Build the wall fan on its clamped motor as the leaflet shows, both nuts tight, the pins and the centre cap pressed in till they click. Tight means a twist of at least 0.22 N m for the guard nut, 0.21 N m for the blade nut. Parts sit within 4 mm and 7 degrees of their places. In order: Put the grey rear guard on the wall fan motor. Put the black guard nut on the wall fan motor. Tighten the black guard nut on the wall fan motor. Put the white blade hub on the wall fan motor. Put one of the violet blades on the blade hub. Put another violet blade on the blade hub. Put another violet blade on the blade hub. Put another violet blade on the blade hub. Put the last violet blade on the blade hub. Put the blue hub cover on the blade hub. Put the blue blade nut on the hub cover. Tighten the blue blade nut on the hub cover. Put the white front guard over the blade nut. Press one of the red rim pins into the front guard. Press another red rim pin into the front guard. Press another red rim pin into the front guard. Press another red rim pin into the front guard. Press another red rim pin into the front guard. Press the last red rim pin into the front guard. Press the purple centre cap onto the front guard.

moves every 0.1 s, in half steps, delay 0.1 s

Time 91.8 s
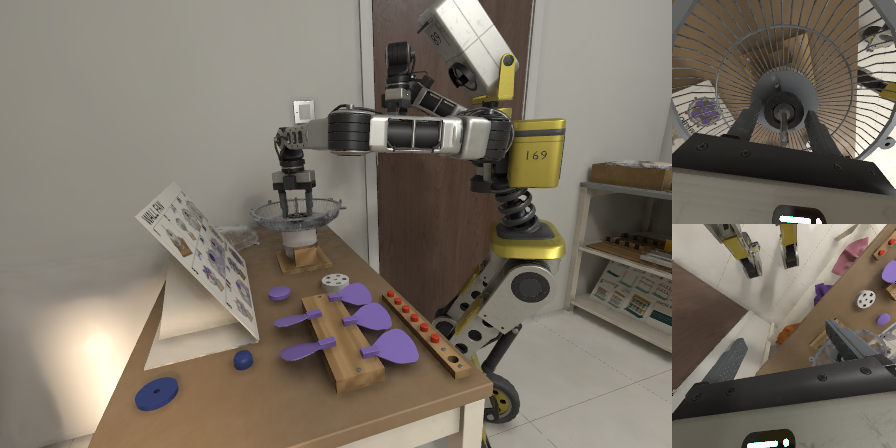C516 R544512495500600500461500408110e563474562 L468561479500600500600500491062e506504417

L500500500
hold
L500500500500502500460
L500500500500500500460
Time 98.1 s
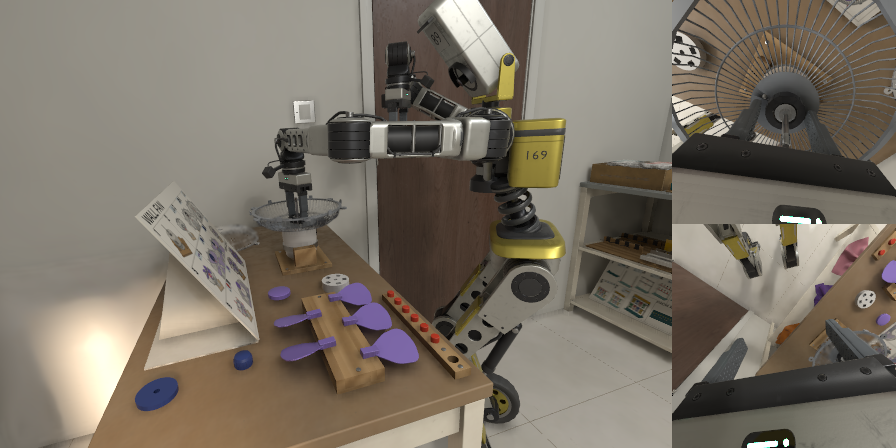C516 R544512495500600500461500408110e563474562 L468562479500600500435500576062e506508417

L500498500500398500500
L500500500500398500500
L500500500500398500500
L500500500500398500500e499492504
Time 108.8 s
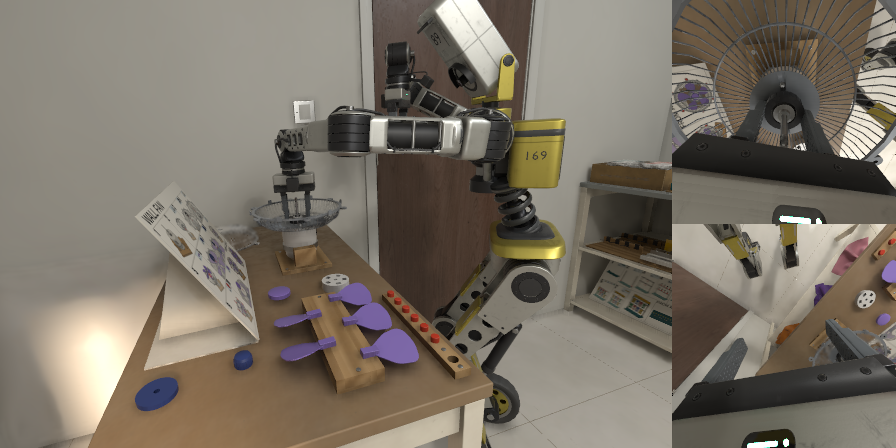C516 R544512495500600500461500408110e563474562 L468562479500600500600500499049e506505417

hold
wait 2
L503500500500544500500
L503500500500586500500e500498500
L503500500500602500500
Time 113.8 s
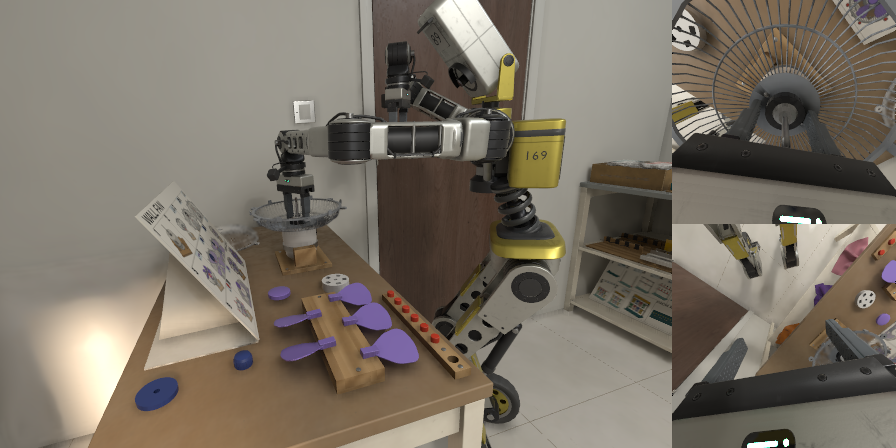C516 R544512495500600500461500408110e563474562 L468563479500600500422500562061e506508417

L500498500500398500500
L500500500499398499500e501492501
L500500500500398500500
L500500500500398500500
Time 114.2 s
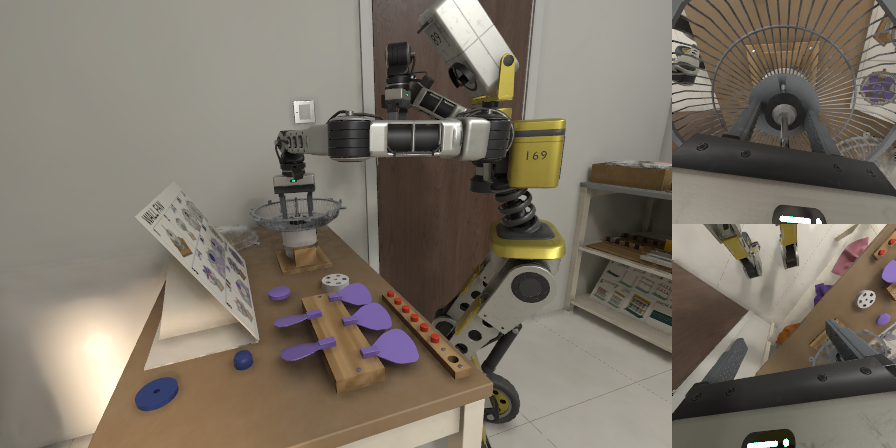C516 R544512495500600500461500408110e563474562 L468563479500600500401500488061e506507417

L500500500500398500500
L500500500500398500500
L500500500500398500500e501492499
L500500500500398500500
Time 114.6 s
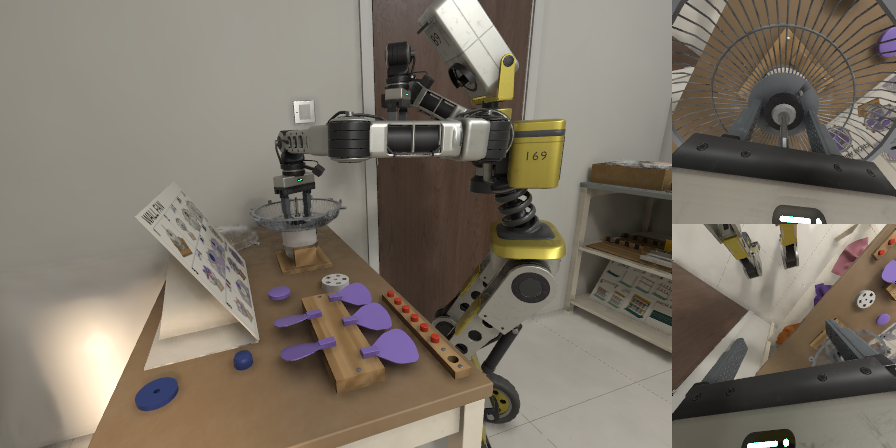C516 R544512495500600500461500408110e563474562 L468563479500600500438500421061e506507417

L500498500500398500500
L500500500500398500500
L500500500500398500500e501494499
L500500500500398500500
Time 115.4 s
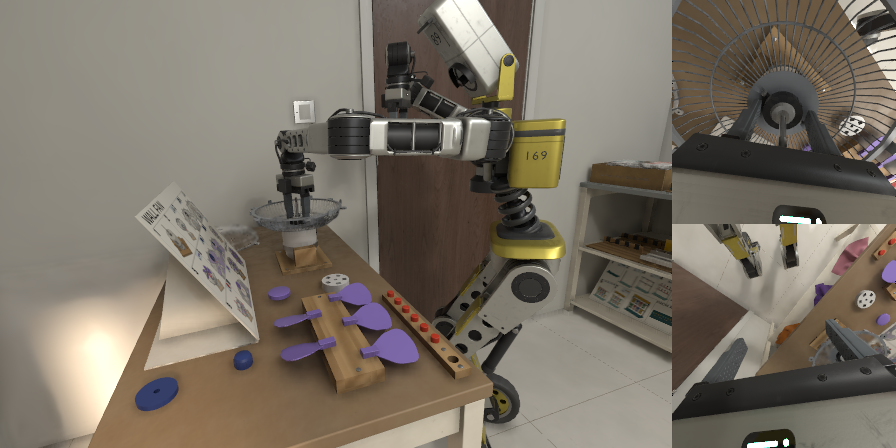C516 R544512495500600500461500408110e563474562 L468563479500600500579500438061e506506417

L500500500500398500500
L500500500500422500500
L500500500500462500500
hold
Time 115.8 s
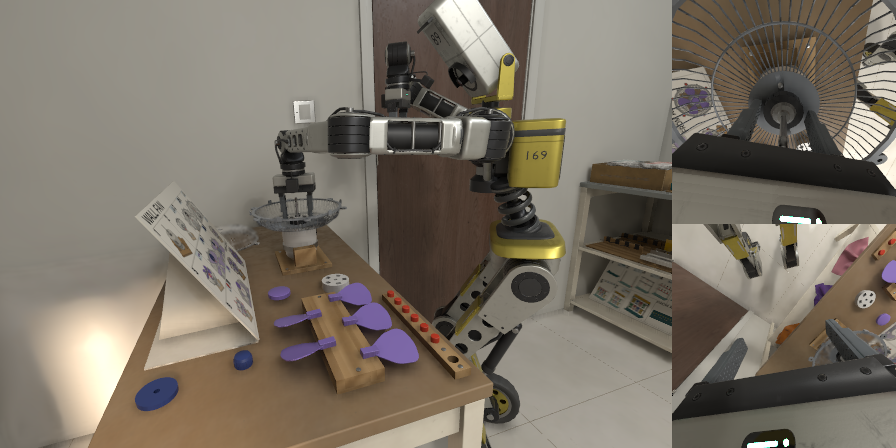C516 R544512495500600500461500408110e563474562 L468563479500600500600500499061e506506417

hold
L500500500500502500460
L500500500500502500460
L500500500500500500460
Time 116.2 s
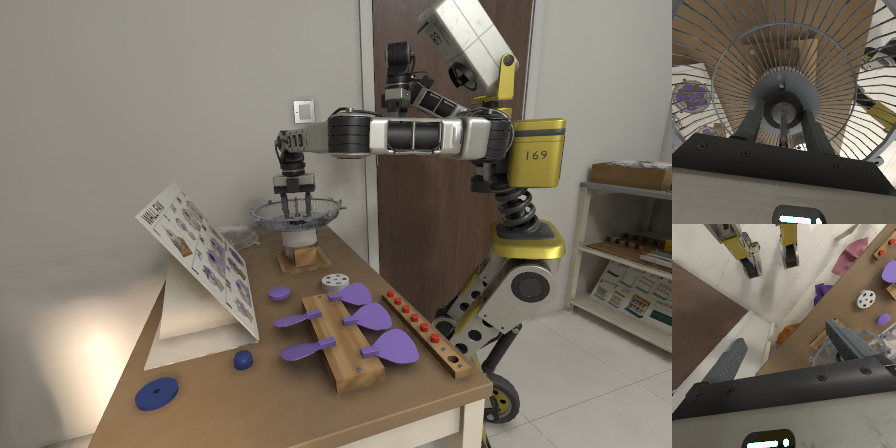C516 R544512495500600500461500408110e563474562 L468563479500600500600500499049e506506417

L503500500500500500490
L503500500500500500490
L503500500500500500490
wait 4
L503500500500540500500e501492499
L503500500500582500500
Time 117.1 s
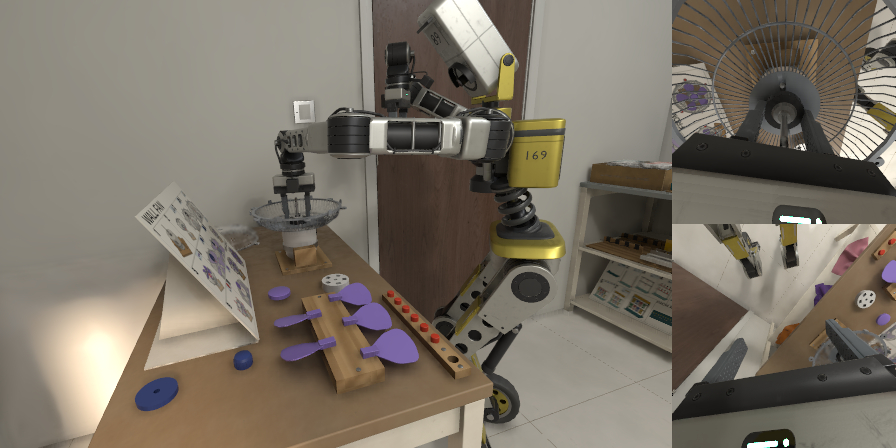C516 R544512495500600500461500408110e563474562 L468563479500600500600500495049e506506417

L503500500500594500500
L503500500500596500500
L503500500500596500500
L503500500500596500500e500498500
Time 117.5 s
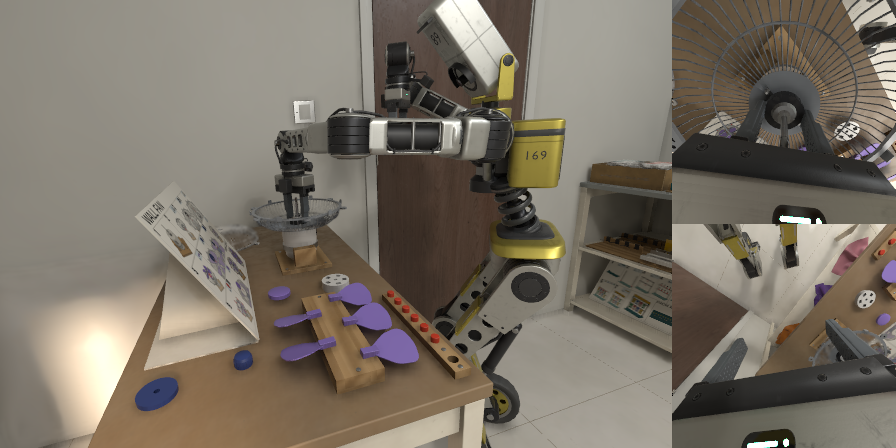C516 R543512495500600500461500408110e563474562 L468563479500600500566500425049e506506417

L504500498500596500500
L504500498499596499500
L504500498499596499500
L504500498499596499500e500500500
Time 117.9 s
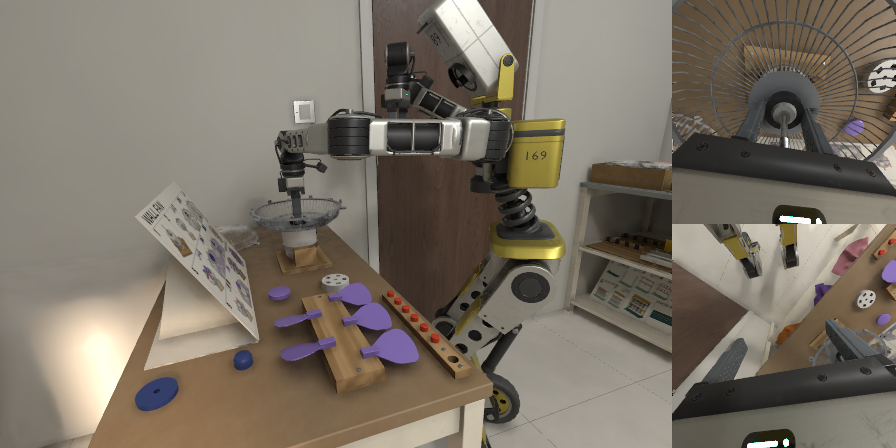C516 R543512495500600500461500408110e563474562 L468563479499600500509500400049e506506417

L504500498499596499500
L504500498499596499500
L503500497499596499500
L503500497499596499500e501498499
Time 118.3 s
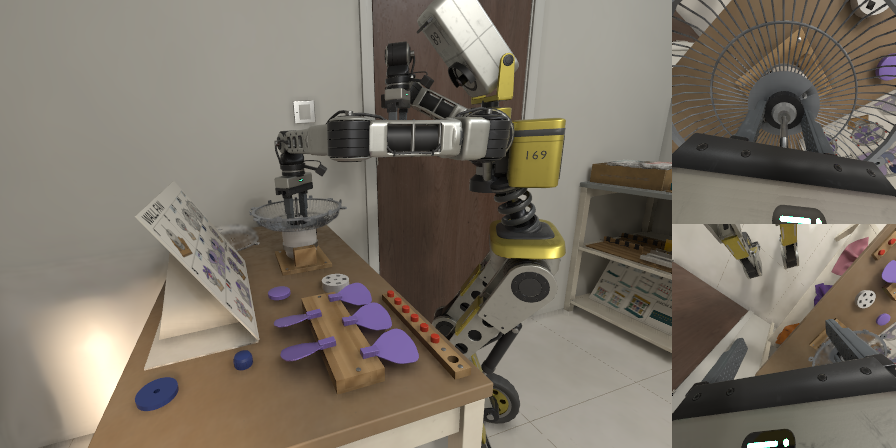C516 R543512495500600500461500408110e563474562 L468563479500600501434500425049e506507417

L503500497499596499500
L503500497497590500500
L501500499500560500490
L501500501500524500490
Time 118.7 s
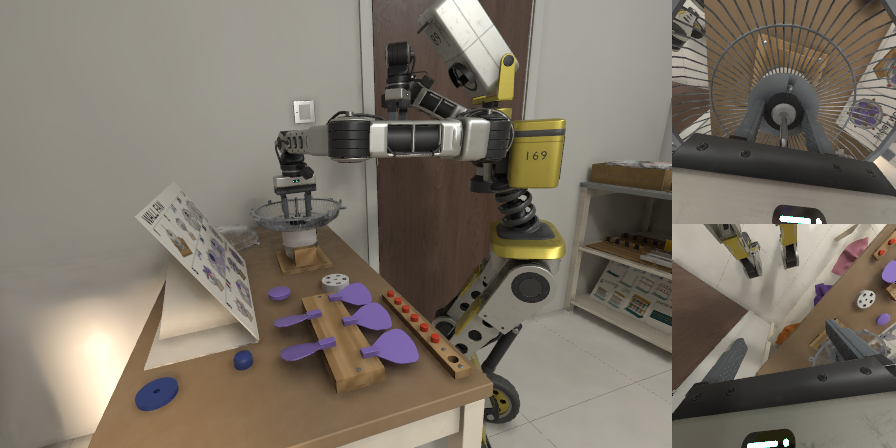C516 R544512495500600500461500408110e563474562 L468563479500600500404500471052e506507417

L501500501500506500490
hold
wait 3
L501500501500502500511
hold
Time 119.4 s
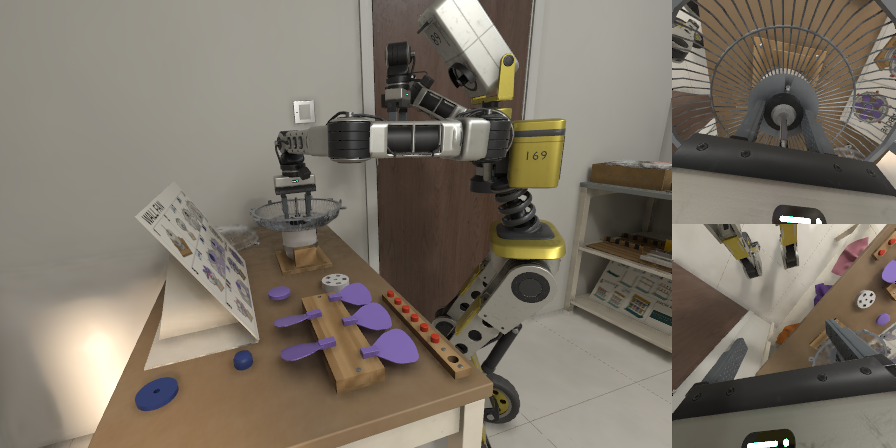C516 R544512495500600500461500408110e563474562 L468563479500600500403500476051e506508417

hold
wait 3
L500500500500500500460
L500500500500500500460
L500500500500500500460
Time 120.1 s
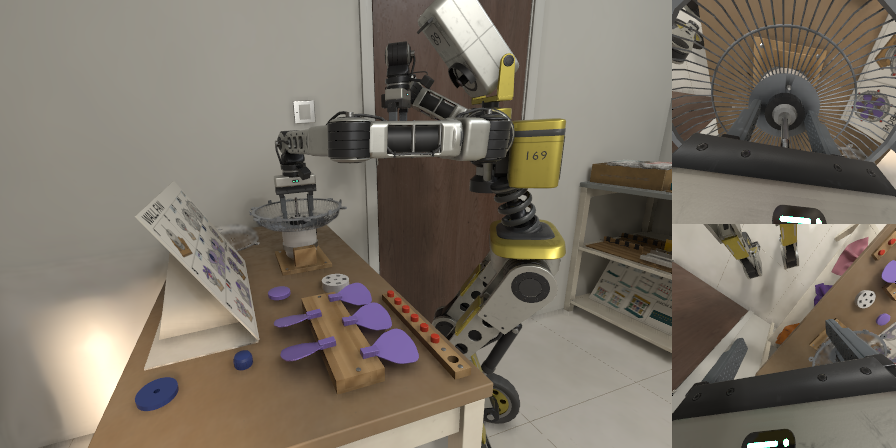C516 R544512495500600500461500408110e563474562 L468563479500600500403499477051e506508417

L503500500500500500490
L501500499500524500490
L501500499500568500490e500494500
L501500501500574500500
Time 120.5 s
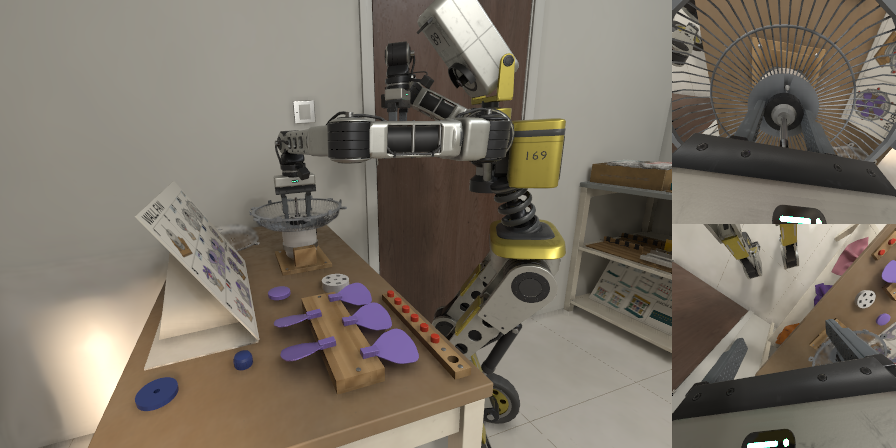C516 R544512495500600500461500408110e563474562 L468563479500600500401499483051e506508417

L502498504501540499460
L503498506500514500490
L503498506500506500490
L503498506500504500490
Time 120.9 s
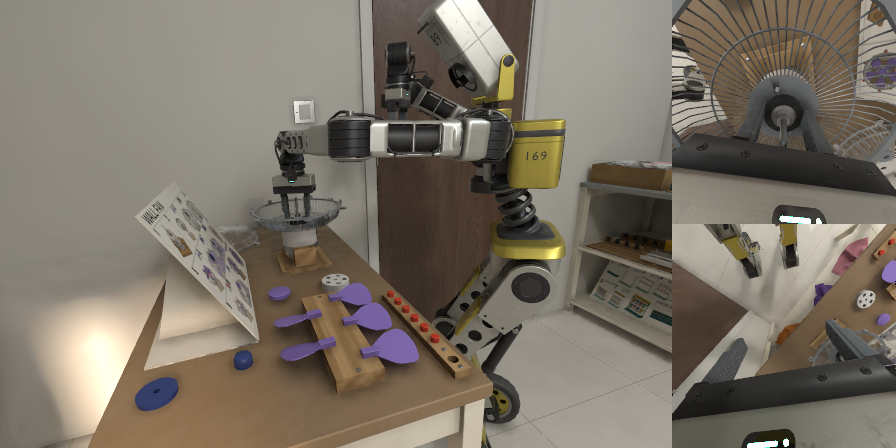C516 R544512495500600500461500408110e563474562 L468564478500600500401500516049e506507417

hold
hold
L503498506501504499513
hold
hold
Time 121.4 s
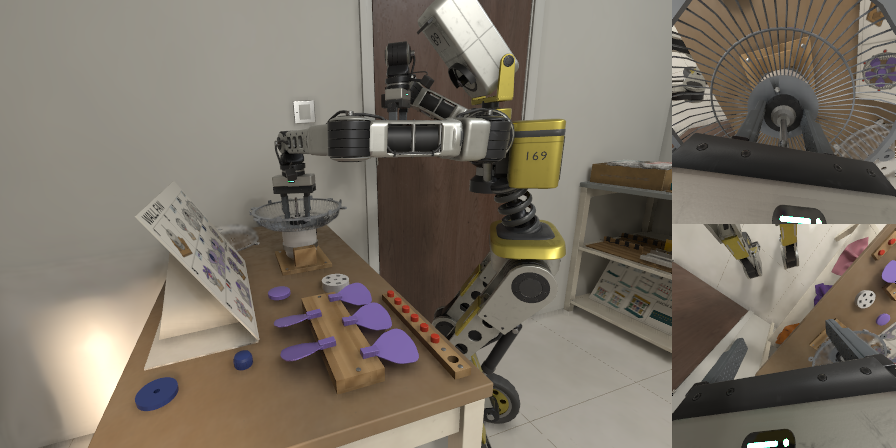C516 R544512495500600500461500408110e563474562 L468563479500600500401500516060e506507417

L499500499
hold
hold
hold
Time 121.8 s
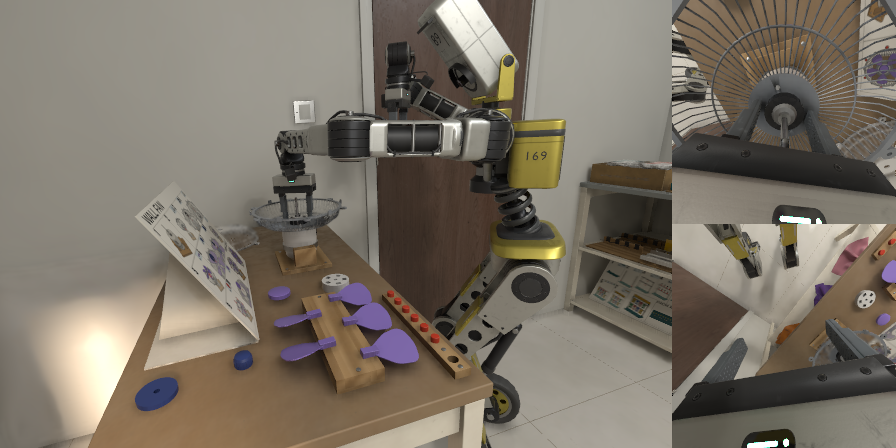C516 R544512495500600500461500408110e563474562 L468563479500600500402500518061e506507417

L500476500
L500448500500498500500
L501424499500490500500
L506416494500484500500
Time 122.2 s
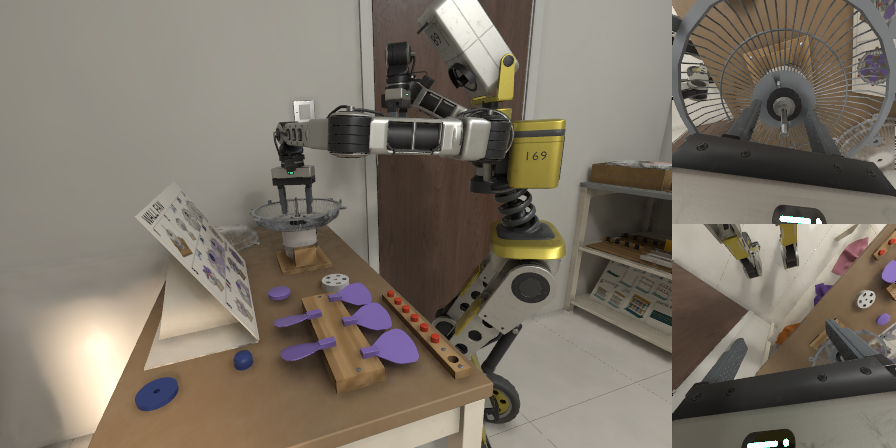C516 R544512495500600500461500408110e563474562 L468553479500600500401500514061e506503417

L521430467500478500500
L535454437500474500500
L545480421500474500500e531494416
L549500414499476499507e538502411
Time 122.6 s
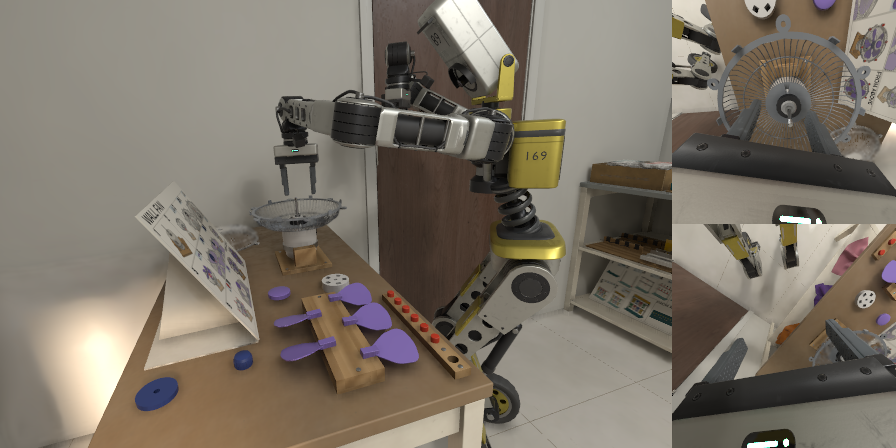C516 R544512495500600500461500408110e563474562 L473542469499600500400499498061e509500410

L549514414499478499500e543510414
L549520414499478499507
L550520413500476497500
L551524415501476499506
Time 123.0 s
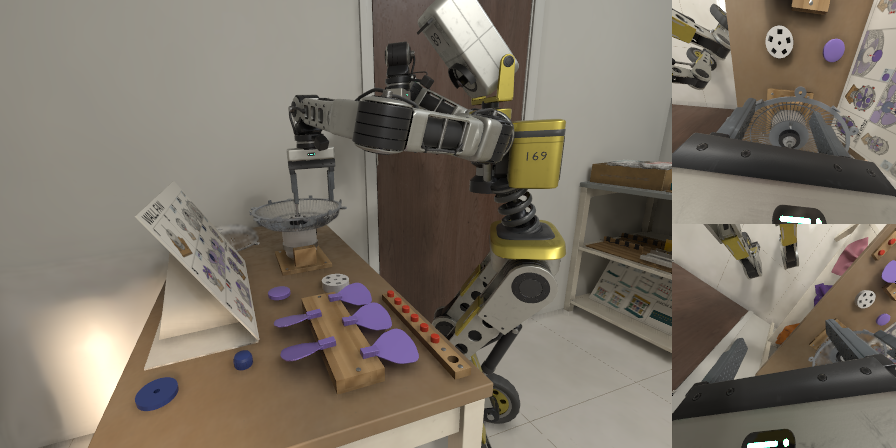C516 R544512495500600500461500408110e563474562 L486545448500600500402500478076e521503386

L542544427500478500500
L531566444499478499500
L521584467499478499500
L512594481499478499500
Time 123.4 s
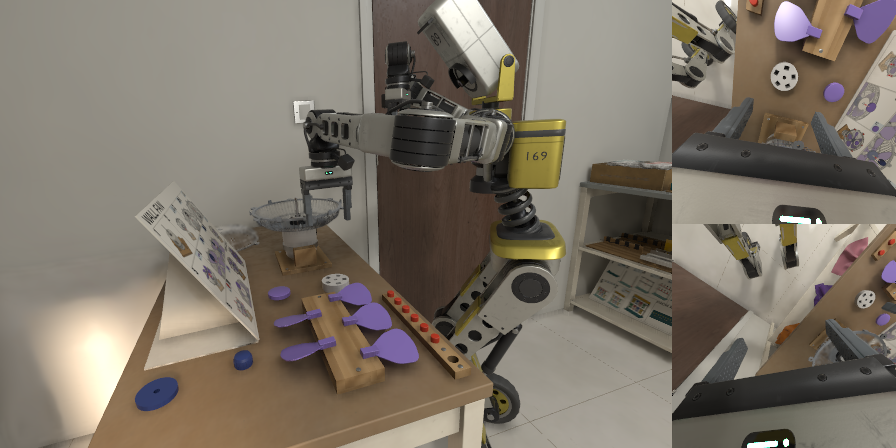C516 R544512495500600500461500408110e563474562 L492556436500600500407500464081e531508376

L505598489500478500500
L504596493500478500500
L503580497500484500500
L500556500500492500500
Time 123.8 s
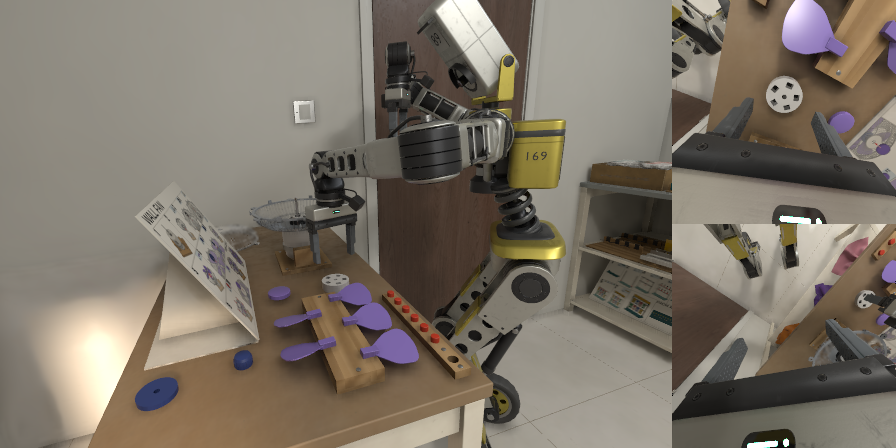C516 R544512495500600500461500408110e563474562 L494578433500600499414500449081e533512374

L500528500e494500503
L500508500e499496501
L499500501501500501500e500498500
L500500500e501498499
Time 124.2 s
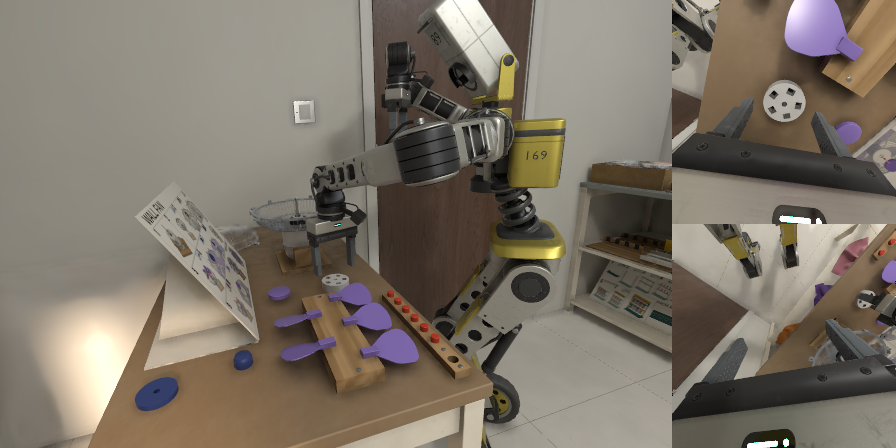C516 R544512495500600500461500408110e563474562 L494583433500600500415500447081e532513375

L500500500
hold
L500502500
L499516501
L499530499
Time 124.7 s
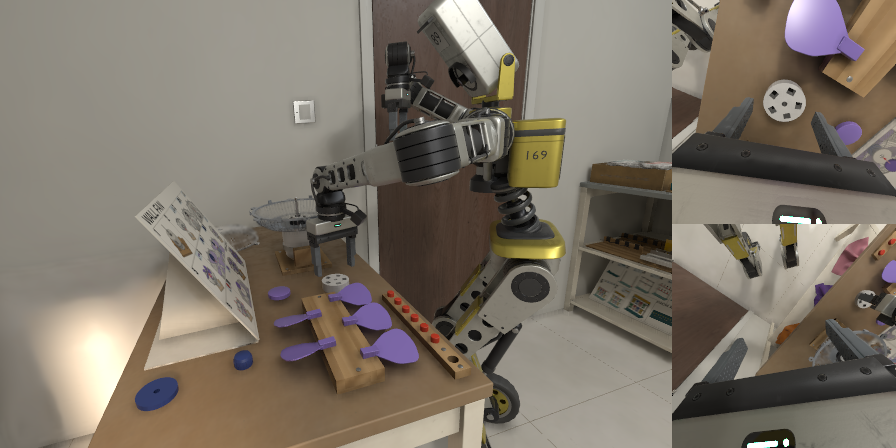C516 R544512495500600500461500408110e563474562 L494584433500600500415500447081e532513375

L499538499
L500536500
L500528500
L500518500
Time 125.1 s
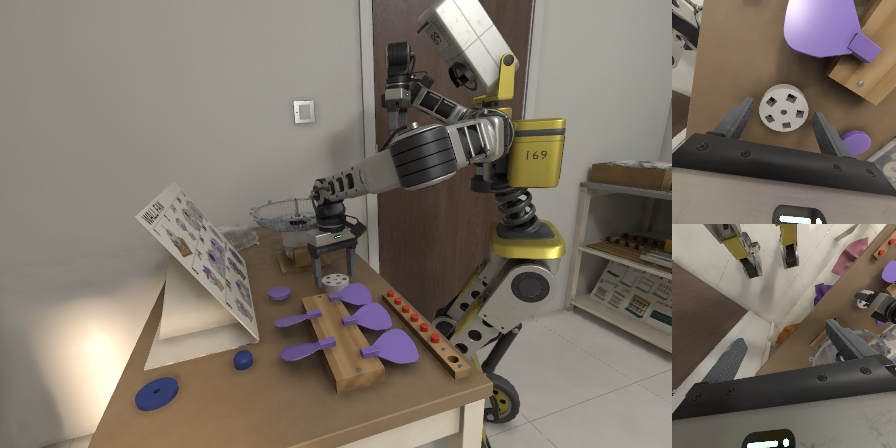C516 R544512495500600500461500408110e563474562 L493591433500600500415500447081e531514376

L500510500500498500500
hold
hold
L500498500500500500460
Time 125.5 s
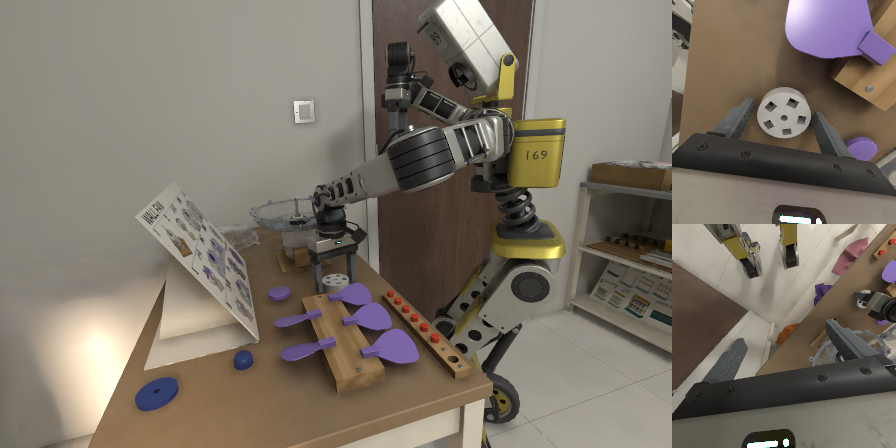C516 R544512495500600500461500408110e563474562 L493594433500600500416500446081e530515376

L500498500500500500460
L500500500500500500460
L500500500500500500490
L500500500500500500490
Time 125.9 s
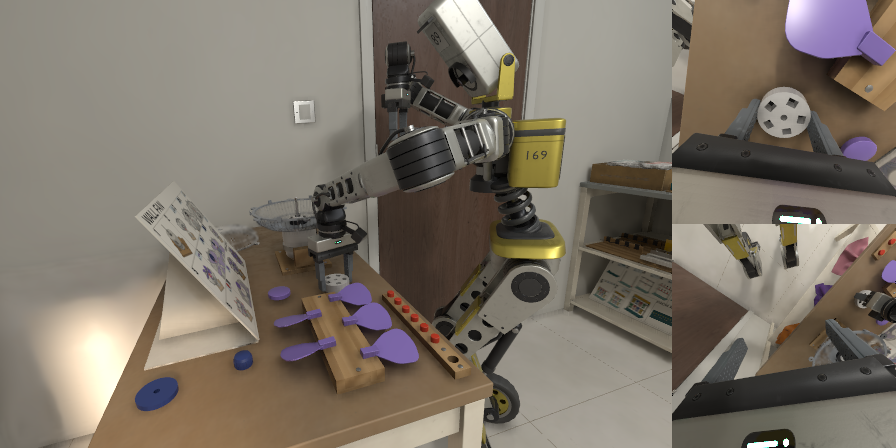C516 R544512495500600500461500408110e563474562 L493593433500600500416500446064e531515376

L500500500500500500490
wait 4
L500472500
L500442500500496500500
L500420500500488500500
L499406501500484500500
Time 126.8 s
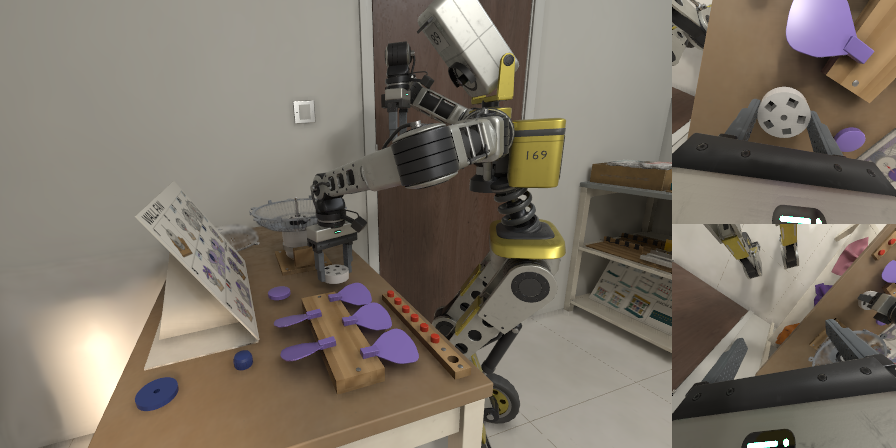C516 R544512495500600500461500408110e563474562 L493585433500600500417500444064e532514375

L496400507499480499500
L492400514499480499500
L485404524501480499500e479476519
L479408533501478499500e469472526
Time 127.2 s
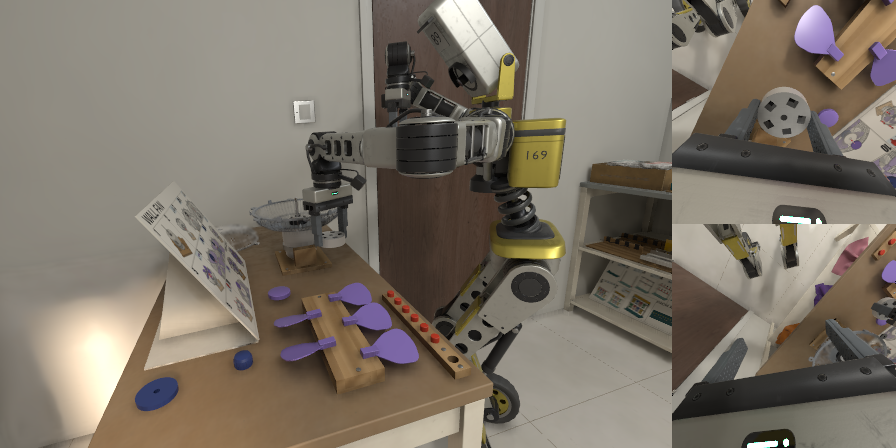C516 R544512495500600500461500408110e563474562 L492563436500600500426500432064e532510375

L473420549500478500500e454472545
L463436564499478501500e446468559
L456458577500480500500
L452474584500480500500
